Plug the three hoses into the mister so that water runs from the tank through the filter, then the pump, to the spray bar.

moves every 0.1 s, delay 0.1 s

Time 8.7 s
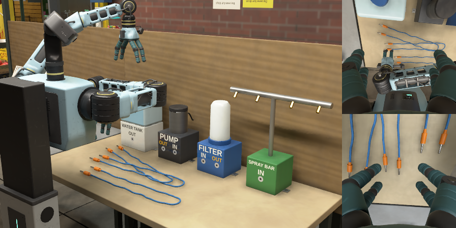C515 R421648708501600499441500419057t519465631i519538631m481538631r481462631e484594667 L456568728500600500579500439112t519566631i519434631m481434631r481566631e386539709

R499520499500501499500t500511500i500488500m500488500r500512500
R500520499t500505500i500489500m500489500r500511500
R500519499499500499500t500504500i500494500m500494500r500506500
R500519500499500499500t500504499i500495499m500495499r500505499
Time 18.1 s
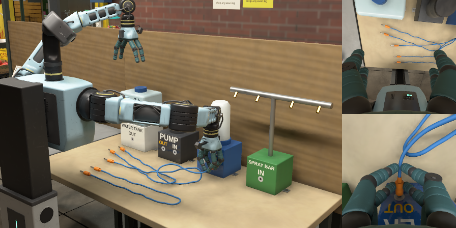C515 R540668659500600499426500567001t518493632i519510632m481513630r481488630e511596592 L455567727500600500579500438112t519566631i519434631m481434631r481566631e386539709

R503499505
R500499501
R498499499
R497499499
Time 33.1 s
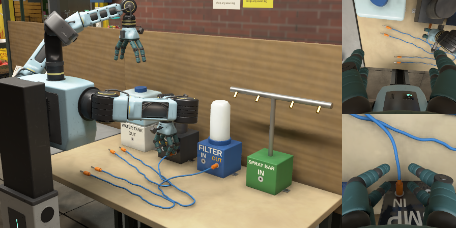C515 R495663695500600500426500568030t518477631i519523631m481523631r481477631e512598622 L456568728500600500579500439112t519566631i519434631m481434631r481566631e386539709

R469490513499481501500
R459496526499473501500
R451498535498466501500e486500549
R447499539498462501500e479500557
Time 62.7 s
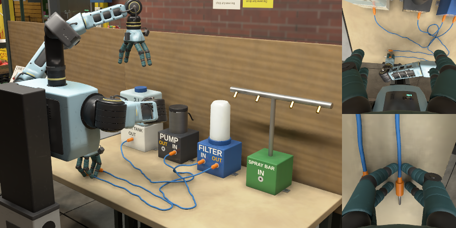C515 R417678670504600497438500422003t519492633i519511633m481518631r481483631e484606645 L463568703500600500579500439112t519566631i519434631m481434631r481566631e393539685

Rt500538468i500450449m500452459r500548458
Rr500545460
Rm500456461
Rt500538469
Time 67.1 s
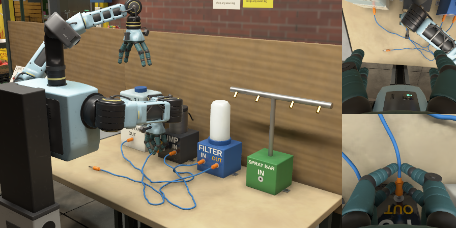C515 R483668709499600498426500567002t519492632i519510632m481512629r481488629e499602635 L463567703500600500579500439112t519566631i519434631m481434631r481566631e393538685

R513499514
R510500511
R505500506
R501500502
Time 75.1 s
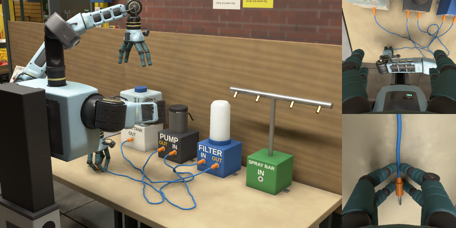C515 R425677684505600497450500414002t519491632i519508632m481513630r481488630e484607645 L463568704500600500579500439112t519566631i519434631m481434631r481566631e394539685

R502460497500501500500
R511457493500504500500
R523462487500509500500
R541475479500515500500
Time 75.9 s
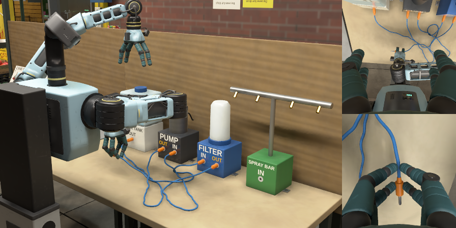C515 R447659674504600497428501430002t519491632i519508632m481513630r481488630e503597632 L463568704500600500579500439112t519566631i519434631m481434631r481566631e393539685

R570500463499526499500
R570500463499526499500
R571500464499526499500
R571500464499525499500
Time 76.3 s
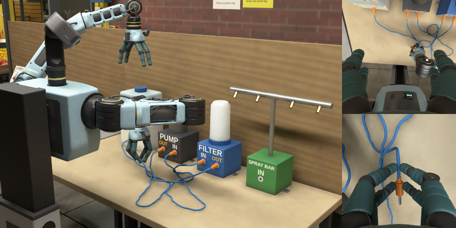C515 R472659661502600496410500456001t519491632i519508633m481513630r481488630e517596607 L463568703500600500579500439112t519566631i519434631m481434631r481566631e393538685

R570500464499525499500
R570500464499525499500e499496439
R569500464499526499500e495495444
R569500464499526499500e492495451
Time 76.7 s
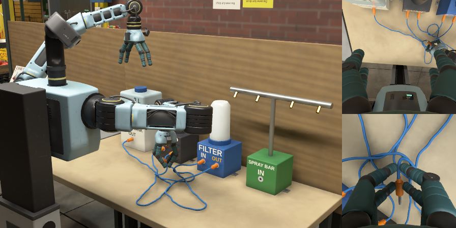C515 R498659649500600495401500487001t519491632i519508632m481512630r481488630e521595582 L463568703500600500579500439112t519566631i519434631m481434631r481566631e393538685

R569500465499525499500
R569500465499525499500
R569500465499525499500
R568499464500525499500
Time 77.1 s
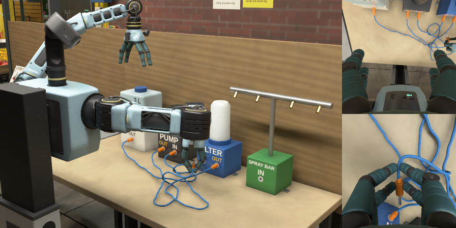C515 R524659636498600495402499519001t519491632i519508632m481512630r481488630e517593565 L463568703500600500579500439112t519566631i519434631m481434631r481566631e393539685

R568499464500525499500
R568503464499525499500
R567508465499524499500
R561517469499522499500
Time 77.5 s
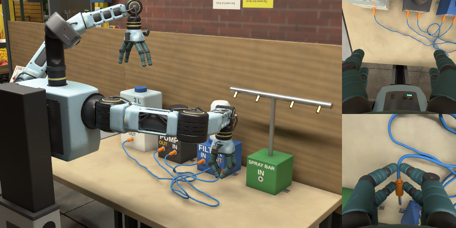C515 R549660624496600495413499549001t519491632i519508632m481512630r481488630e515594559 L463568703500600500579500439112t519566631i519434631m481434631r481566631e393539685

R552523474500519498500
R536519483500513498500
R521510491500508498500e505500511
R509503498
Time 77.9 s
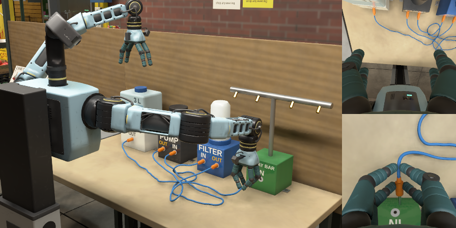C515 R567667615495600496425499566001t519491632i519508632m481512630r481488630e517595563 L464568703500600500579500439112t519566631i519434631m481434631r481566631e393538685

hold
hold
hold
hold
hold
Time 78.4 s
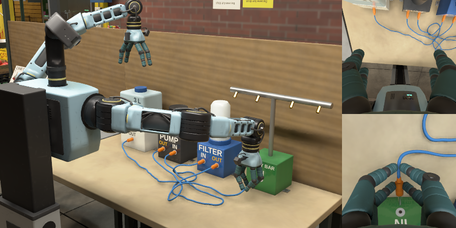C515 R569667615496600496426499568001t519491632i519508632m481512630r481488630e517595565 L463568703500600500579500439112t519566631i519434631m481434631r481566631e393539685

R497498501
hold
hold
R498499500
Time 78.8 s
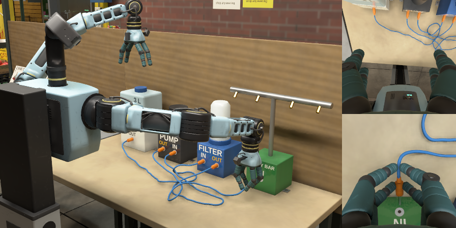C515 R569667615496600496426500568001t519491632i519508632m481512630r481488630e517595565 L463568703500600500579500439112t519566631i519434631m481434631r481566631e393539685

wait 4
R503499503499500500500
R508500507
R511500511
R510500512
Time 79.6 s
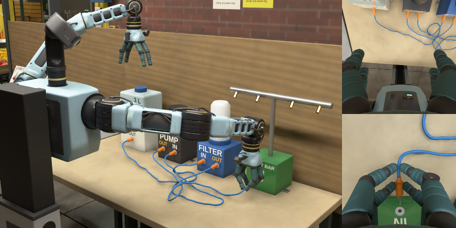C515 R570667616496600496426500568001t519491632i519508632m481512630r481488630e518595567 L463568703500600500579500439112t519566631i519434631m481434631r481566631e393539685

R509499511500500499500
R507498510500500498500
R507498510501500497500
R507499510502500497500
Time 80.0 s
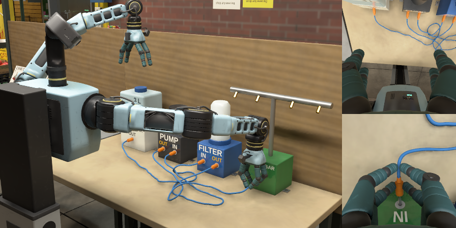C515 R574668620496600495426500568001t519491632i519508632m481512630r481488630e519596573 L463568703500600500579500439112t519566631i519434631m481434631r481566631e393539685

R508499511503500497500
R510499512504500497500
R512499514
R513499515
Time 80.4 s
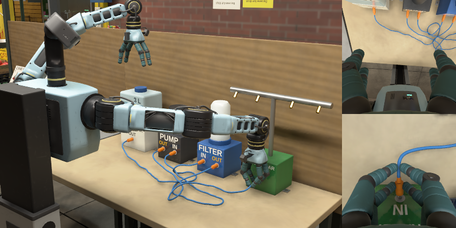C515 R576668623498600498427500568001t519491632i519508632m481512630r481488630e520597577 L463567703500600500579500439112t519566631i519434631m481434631r481566631e393539685

R513499515501500498500
hold
R504500506
R499500500
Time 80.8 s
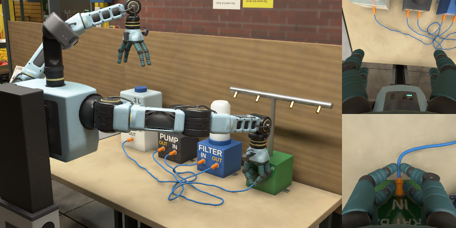C515 R579668625499600498426500568001t519491632i519508632m481513630r481489630e520597582 L463567703500600500579500439112t519566631i519434631m481434631r481566631e394539685

R498500499
R497500498
hold
R497499499
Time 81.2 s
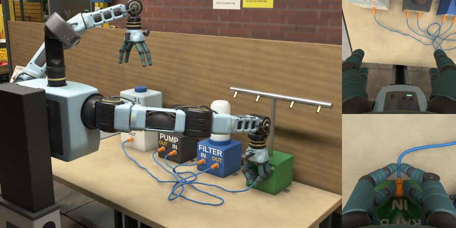C515 R578668625500600499426501568001t519491632i519508632m481513630r481488630e520597578 L463568703500600500579500439112t519566631i519434631m481434631r481566631e394539685

hold
hold
hold
Rt500538470i500450448m500455460r500545458
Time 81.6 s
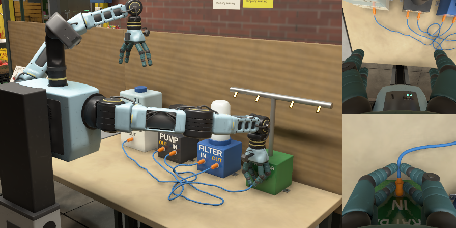C515 R578668625500600499427501568001t519491632i519508632m481513630r481488630e520597577 L464568703500600500579500439112t519566631i519434631m481434631r481566631e393539685

Rt500528480i500459465m500464474r500537472
Rt500506494i500487490m500487494r500513493
Rt500489498i500511498m500507501r500492500
Rt500486500i500516499m500511502r500489501
Rt500485501i500518500m500512501r500488501
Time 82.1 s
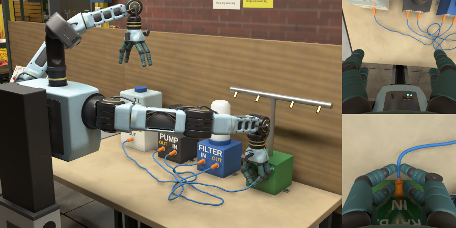C515 R578668625500600499427501568007t519487630i519511630m481515630r481485630e520597577 L463568703500600500579500439112t519566631i519434631m481434631r481566631e393539685

Rt500492501i500512501m500508501r500492501
Rt500499500i500503500m500503500r500497500
R498498500t500496500i500505500m500505500r500495500
R496492498i500504500
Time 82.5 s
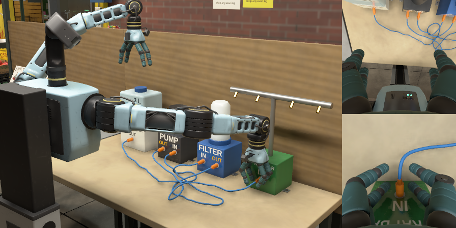C515 R578668625500600499426501568032t519476631i519524631m481524631r481476631e520597577 L463568703500600500579500439112t519566631i519434631m481434631r481566631e393539685

R493482494
R488467488
R482455481500500501500
R472448472499500502500
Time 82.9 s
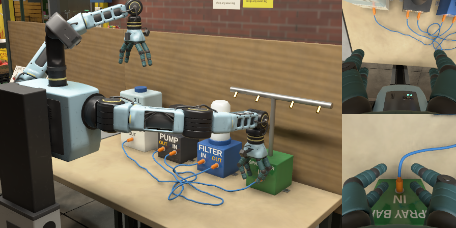C515 R576660622501600499426501568040t519472631i519528631m481528631r481472631e519595572 L463568703500600500579500439112t519566631i519434631m481434631r481566631e393539685

R464449464498500502500
R461461460497500503500
R462475461497500503500
R471488471497500503500
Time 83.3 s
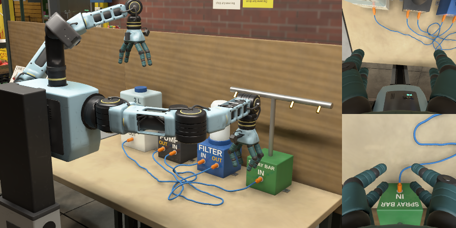C515 R564644610499600497426501568040t519472631i519528631m481528631r481472631e514592556 L463568703500600500579500439112t519566631i519434631m481434631r481566631e393539685

R481495482
R491499492
hold
hold
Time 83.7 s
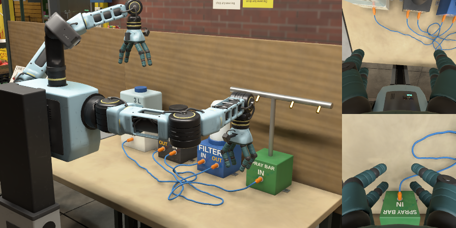C515 R558642603497600495426501568040t519472631i519528631m481528631r481472631e509592548 L463568703500600500579500439112t519566631i519434631m481434631r481566631e393539685

R498499499500500501500
hold
hold
hold
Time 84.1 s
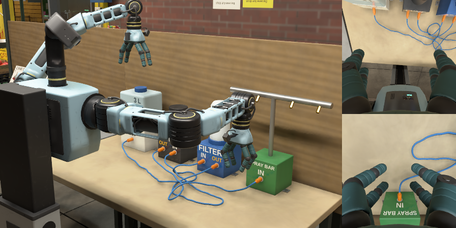C515 R558642603496600495426500568040t519472631i519528631m481528631r481472631e509592548 L463568703500600500579500439112t519566631i519434631m481434631r481566631e393539685

hold
hold
hold
hold
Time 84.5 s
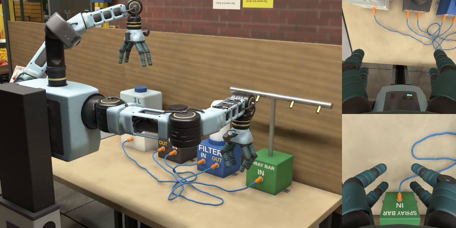C515 R558643603496600495426500568040t519472631i519528631m481528631r481472631e509592548 L463568703500600500579500439112t519566631i519434631m481434631r481566631e393539685

hold
hold
hold
hold
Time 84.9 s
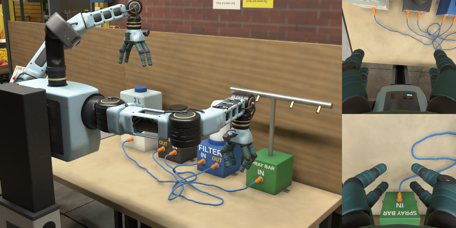C515 R558642603496600495426500568040t519472631i519528631m481528631r481472631e509592548 L463568703500600500579500439112t519566631i519434631m481434631r481566631e393539685

done
